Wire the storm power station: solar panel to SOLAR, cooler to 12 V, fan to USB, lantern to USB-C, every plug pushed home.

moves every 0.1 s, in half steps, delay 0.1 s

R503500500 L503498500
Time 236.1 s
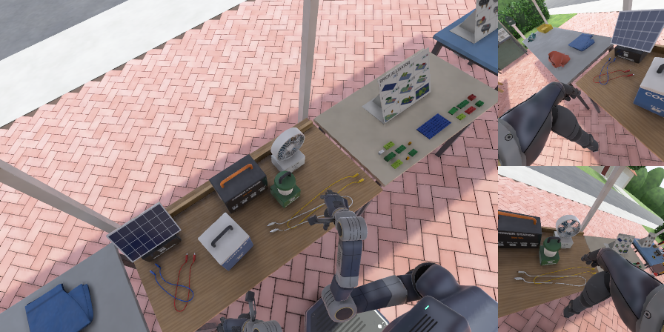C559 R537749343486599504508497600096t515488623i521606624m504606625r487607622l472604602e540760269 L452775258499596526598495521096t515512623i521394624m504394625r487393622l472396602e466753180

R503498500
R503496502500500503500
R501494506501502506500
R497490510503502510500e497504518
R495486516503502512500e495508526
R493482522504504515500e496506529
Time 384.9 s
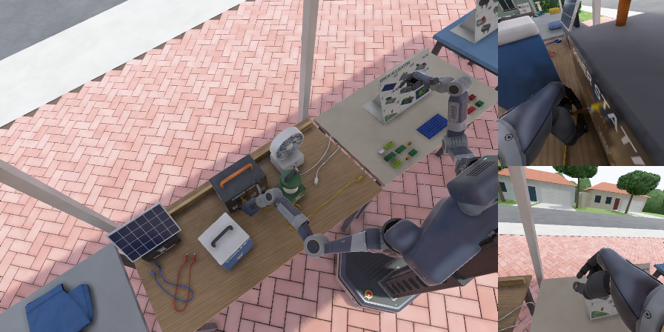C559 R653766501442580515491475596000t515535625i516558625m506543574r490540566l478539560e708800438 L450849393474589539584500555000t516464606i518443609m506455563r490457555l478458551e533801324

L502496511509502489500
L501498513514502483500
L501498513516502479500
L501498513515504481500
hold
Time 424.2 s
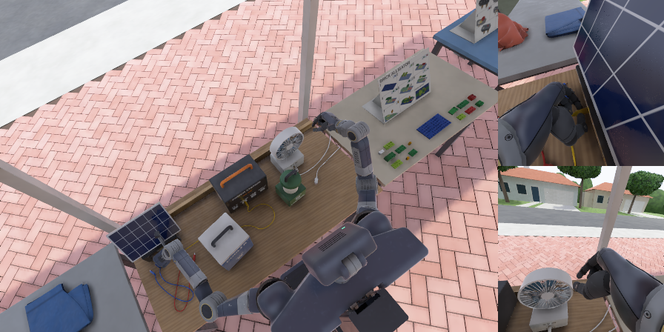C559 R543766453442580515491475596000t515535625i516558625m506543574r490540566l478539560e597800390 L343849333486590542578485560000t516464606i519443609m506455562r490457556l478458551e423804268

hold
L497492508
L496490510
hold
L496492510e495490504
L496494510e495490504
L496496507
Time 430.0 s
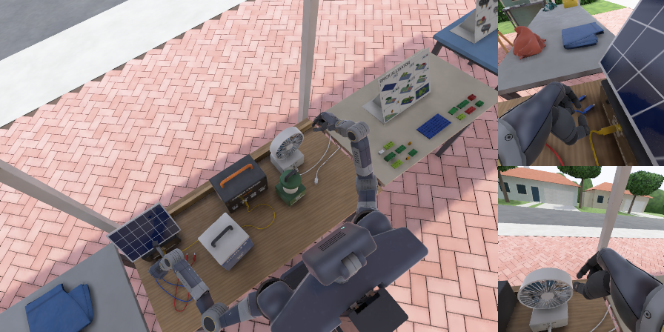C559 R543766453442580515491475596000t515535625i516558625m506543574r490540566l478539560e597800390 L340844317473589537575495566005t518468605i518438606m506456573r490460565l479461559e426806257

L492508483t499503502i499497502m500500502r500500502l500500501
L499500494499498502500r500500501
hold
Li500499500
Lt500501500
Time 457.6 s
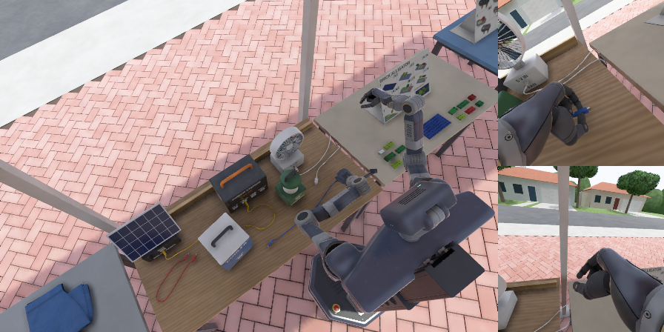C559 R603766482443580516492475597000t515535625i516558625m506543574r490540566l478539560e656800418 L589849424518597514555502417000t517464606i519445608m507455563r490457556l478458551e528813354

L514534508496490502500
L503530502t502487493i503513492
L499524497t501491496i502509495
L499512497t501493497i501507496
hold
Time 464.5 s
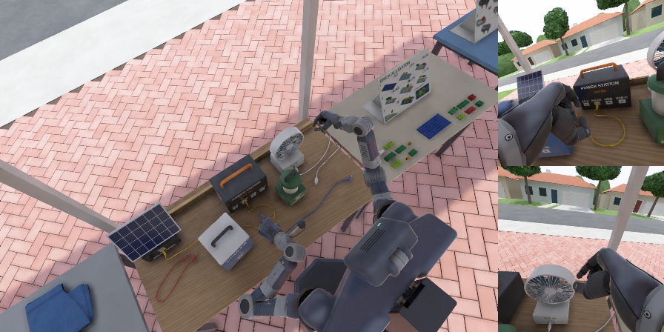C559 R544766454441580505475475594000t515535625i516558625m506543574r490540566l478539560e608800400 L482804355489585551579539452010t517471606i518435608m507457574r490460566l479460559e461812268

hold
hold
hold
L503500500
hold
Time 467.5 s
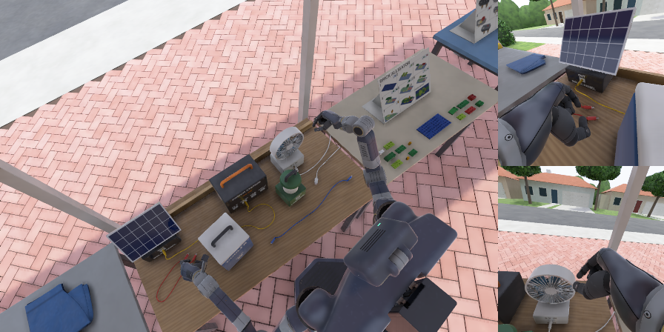C559 R544766453441580505475475594000t515535625i516558625m506543574r490540566l478539560e608800400 L387833318496586552599510492010t517471606i518435608m507457574r490460566l479460559e469811232

L463564502499494486500e477492531
L476544503500496492500
L487524502500498494500
hold
hold
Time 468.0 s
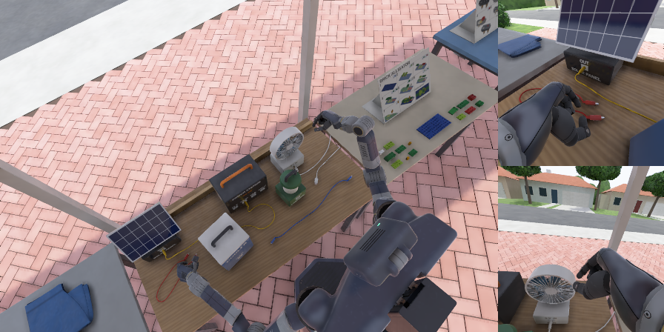C559 R544766453441580505475475594000t515535625i516558625m506543574r490540566l478539560e608800400 L379846319503586552600499495010t517471606i518435608m507457574r490460566l479460559e464809239

L501498499
hold
L503502503499502501500t500501500
L504512514496506502500
L504524525490510502500
L504534531489512503500
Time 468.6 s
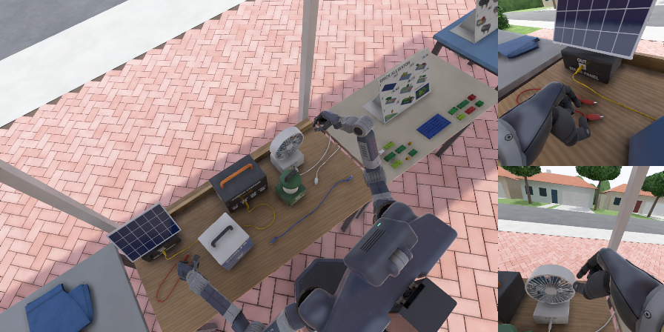C559 R544766453441580505475475594000t515535625i516558625m506543574r490540566l478539560e608800400 L380848321504587549600500492011t517472606i518435608m507457574r490460566l479460559e464809240

L506538529490512502500
L504534520494508500500
L503528508
L503524503
L503520500
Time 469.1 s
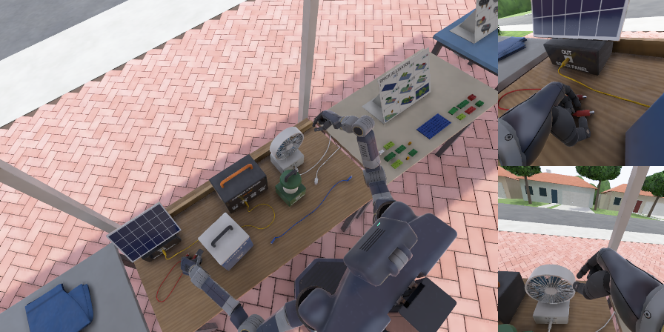C559 R544766454441580505475475594000t515535625i516558625m506543574r490540566l478539560e608800400 L380858326506590544599500485011t517472606i518435608m507457574r490460566l479460559e462809246

L501512499
hold
hold
Lt499500501
hold
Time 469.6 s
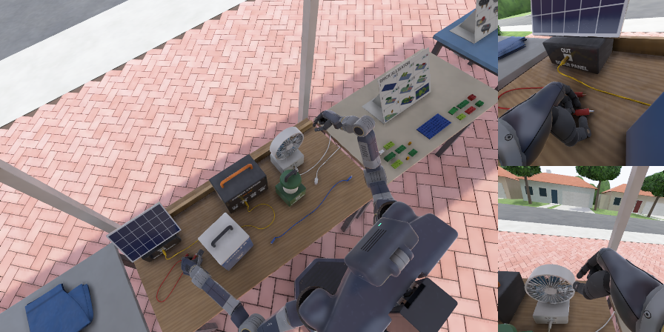C559 R544766453441580505475475594000t515535625i516558625m506543574r490540566l478539560e608800400 L380859326506590544599501485011t518472606i518435607m507457574r490460566l479460559e462810247

Lt499496501i500504501
hold
Lt499496500i500505500
Lt500497500i501505500
Li501505500
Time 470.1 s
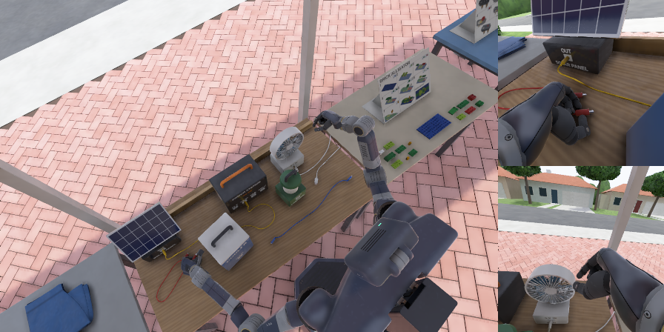C559 R544766454441580505475475594000t515535625i516558625m506543574r490540566l478539560e608800400 L380859326506590544599501485006t518468606i518439608m507457574r490460566l479460559e462810247

Lt499498500i500505500
Lt499501500i500501500
L504508498499500499500t499498499i500503499m500500499r500500499l500500499
Lt500496499i501504498m500500497r500500497l500500497
hold
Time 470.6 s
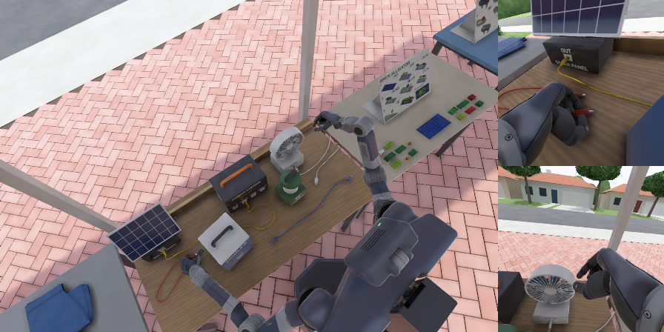C559 R544766454441580505475475594000t515535625i516558625m506543574r490540566l478539560e608800400 L380859326506590544599501485003t518467605i518442607m507457573r490460565l479460559e462810247

Lm500500497r500500497
Lm500500497r500500497l501499498
hold
Lm500500497r500500497l500499498
hold
L503506500t499495498i500506498m500500497r500499498l500500498
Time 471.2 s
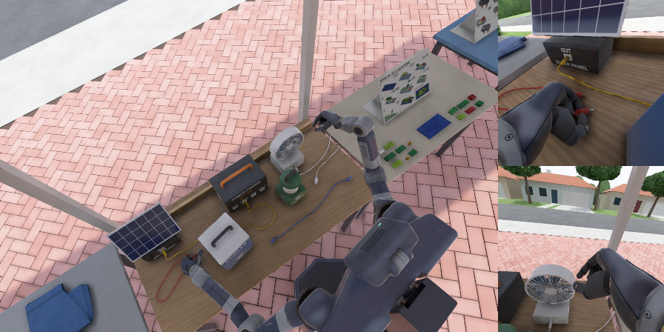C559 R544766453441580505475475594000t515535625i516558625m506543574r490540566l478539560e608800400 L380859326506590543599501485001t519466606i519443607m507457568r490460560l479459554e462810247

L503500500t500491496i502510496m500499498
L501492499t501486493i503513493m500499498r500499499e494492497
L501484499m500499498r500499498l500499498e494490495
L501474499t500489495i501510495m500499498e494490495
L503464497t499494497i501506497
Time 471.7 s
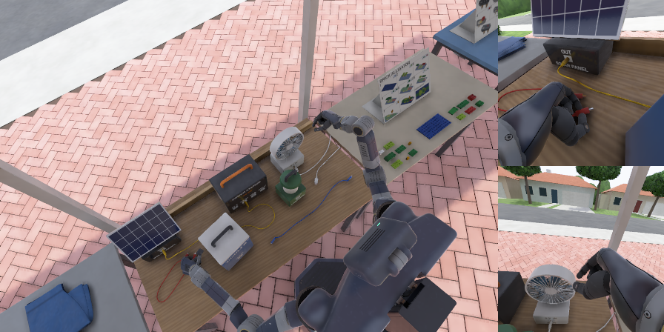C559 R543766454441580505475475594000t515535625i516558625m506543574r490540566l478539560e608800400 L380857326506590543599500485001t519465606i519444607m507455564r490458557l478459552e461809246

L501456499m500500499r499499499
L501458499
L503468500
L503484500
hold
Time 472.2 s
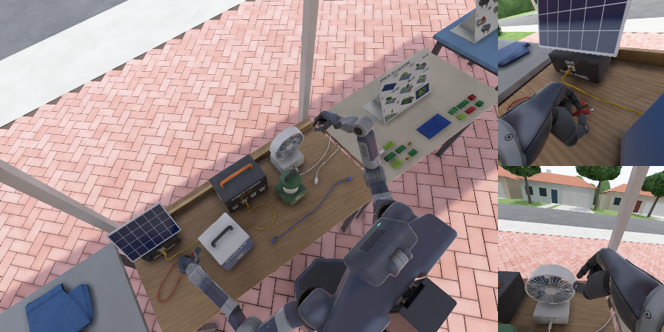C559 R544766453441580505475475594000t515535625i516558625m506543574r490540566l478539560e608800400 L380848326506590543599501485001t518466606i519444607m507455563r490457556l478458551e460806244

L501498499
L501498499
L504496496
L510484482500496494500
L520470466499492489500
L527454449499490483500t501492496i502507497e504484463
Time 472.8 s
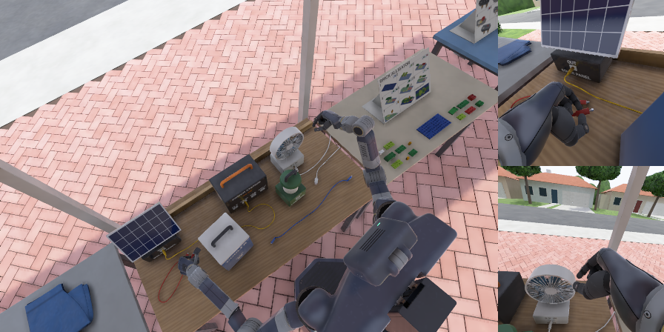C559 R544766454441580505475475594000t515535625i516558625m506543574r490540566l478539560e608800400 L382845324508590543599497487001t518466606i519444607m507455563r490457556l478458551e460806243

L538446437500486479500e505480456
L548446432499482477500t501491495i502508496e512484454
L559450435500478476500t501489494i501510494e516488455
L568458443500474476500t501487493i501511493
L575468449499472477500t501486492i500512492
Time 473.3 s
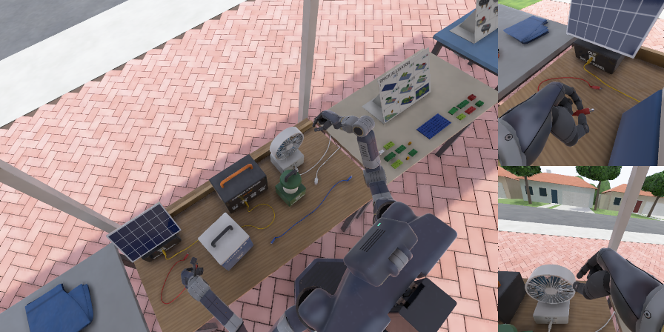C559 R544766453441580505475475594000t515535625i516558625m506543574r490540566l478539560e608800400 L394832307517587546598478504001t518466606i521444608m507455563r490457556l478458551e464803231

L581478458499472480500t502485491i502513492
L585486466500470482500e533514473
L587492479502468483500e532516480
L587498490502468483500e528522490
L589506503502470483500e523526502
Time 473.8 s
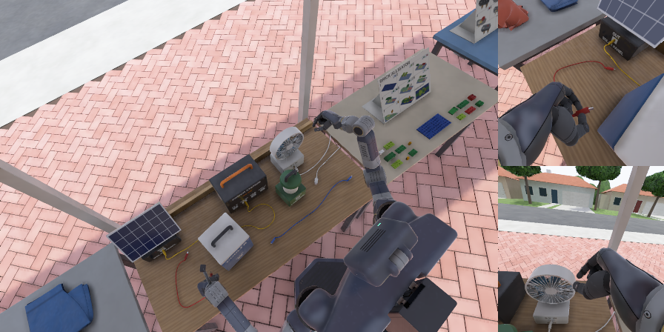C559 R544766453441580505475475594000t515535625i516558625m506543574r490540566l478539560e608800400 L416828299517584552587463531000t519465606i519444607m507455563r490457556l478458551e473807222

L588512513503468484500e520530510
L586520521503468484500e521534519
L586528527505470483500e523540526
L585542531506470481500e530546530
L579552531508472483500e543550530
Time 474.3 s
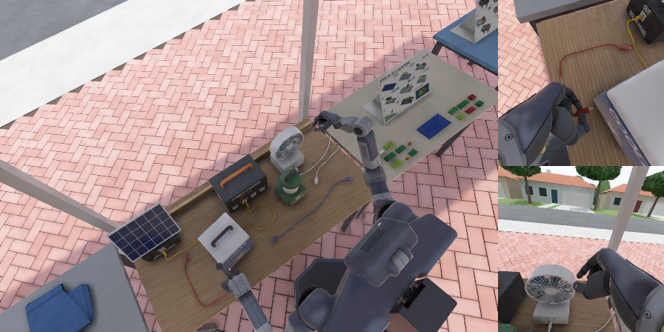C559 R544766453441580505475475594000t515535625i516558625m506543574r490540566l478539560e608800400 L440833304513579560568449553000t519465606i519444607m507455563r490457556l478458551e480816225

L567554531508476485500t500490495i502509495r500499499l500500499e547546529
L555550528506480487500t500492496i502508496e544538523
L541538521504486490500t499494497i501506497
L525524511503492494500
L513512504t500493497
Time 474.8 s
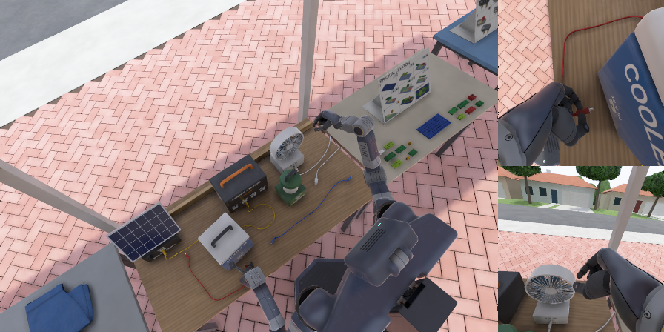C559 R544766454441580505475475594000t515535625i516558625m506543574r490540566l478539560e608800400 L454845311510574566551439561001t518466606i519444608m507455563r490457556l478458550e492827232

hold
hold
L499500501
L492504509499502499500
L484508518499504499500
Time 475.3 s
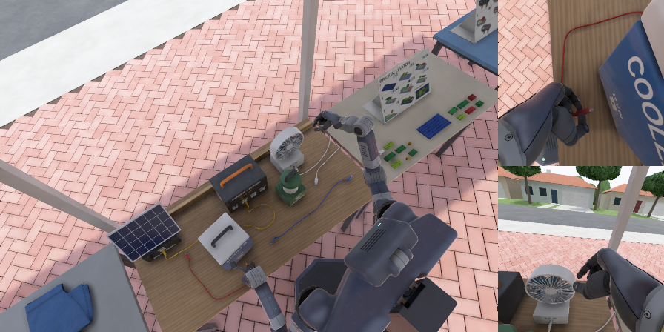C559 R544766454441580505475475594000t515535625i516558625m506543574r490540566l478539560e608800400 L455847312510574566550439561001t518466606i519444608m507455563r490457555l478458550e494828232

L479510524500506500500
L477508525
L480504522500502500500
L485502516
L493500507
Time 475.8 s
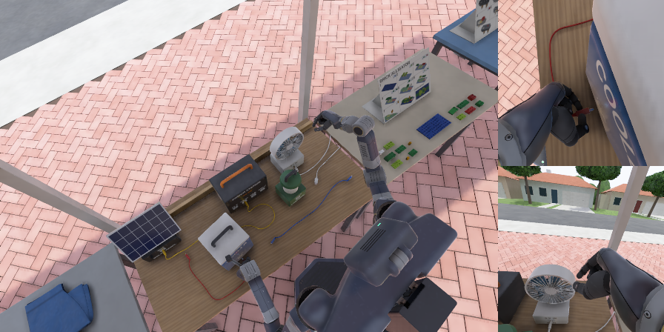C559 R544766454441580505475475594000t515535625i516558625m506543574r490540566l478539560e608800400 L450849319513575565552439560001t518466606i519444608m507455563r490457555l478458550e487827237

L497500500
hold
hold
hold
L499498501501502501500e491494498
L496498504
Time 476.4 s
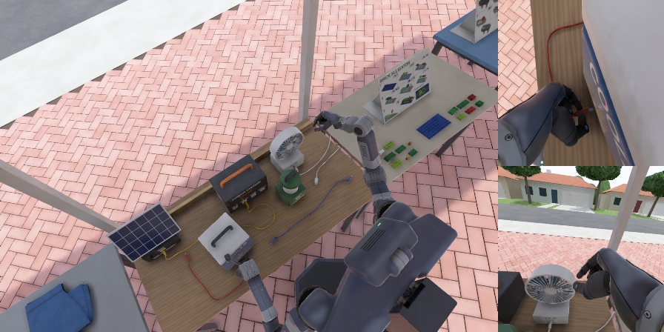C559 R544766454441580505475475594000t515535625i516558625m506543574r490540566l478539560e608800400 L449849319513575565552439560001t518466606i519444608m507455563r490457555l478458550e485827238

L495498506
L495498506
L495498506
L495500506t501493496i501507496
Lt502491495i502509495
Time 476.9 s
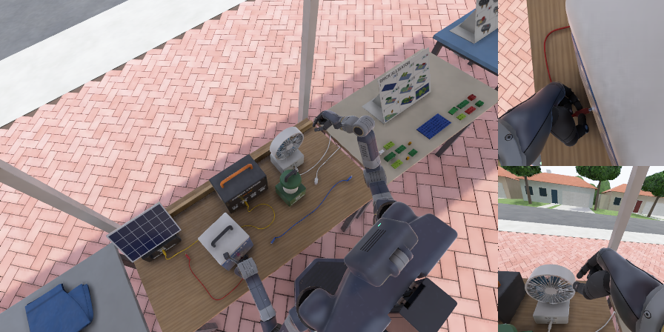C559 R544766453441580505475475594000t515535625i516558625m506543574r490540566l478539560e608800400 L447849321513575565552439559001t518465606i519444608m507455563r490457555l478458550e483825238

Lt502490495i502510495
Lt502488494i502511494
Lt502487493i502513493
Lt502486492i503514492
hold
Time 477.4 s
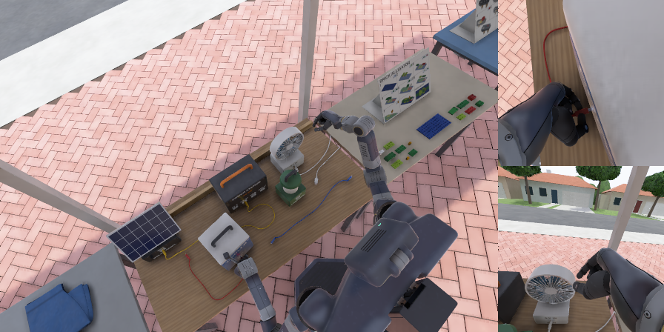C559 R544766453441580505475475594000t515535625i516558625m506543574r490540566l478539560e608800400 L447849321513575565552439559000t517465606i519444608m507455563r490457555l478458550e483825238

L499498501
Lt503486492
Lt503483490i503516489l501500501
L494498503t504478486i505520485
L492498506499500501500t504477485i505521484
